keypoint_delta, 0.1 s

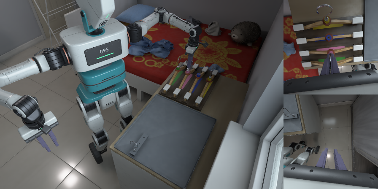R -404 744 442, 0 100 0, -73 0 -68, 26. L 324 829 1126, 0 100 0, -51 0 -86, 3. Base. Camera 1772, -1 70 71, 100 2 0

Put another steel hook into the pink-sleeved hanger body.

R500500500 L500501500479500471520500530 B500500500
